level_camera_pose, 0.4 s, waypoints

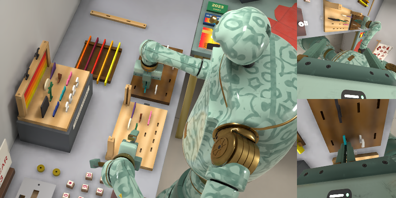R 131 1591 1278, -1 100 0, 99 1 -17, 4. L 63 1330 802, 19 64 75, 16 -77 62, 110. Base. Camera 1628, 7 80 60, 100 -9 0
R533898570499600500599501483004 L516833451519564575516423562110 B500500500

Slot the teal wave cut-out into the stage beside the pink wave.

R536891559500600500592500538000
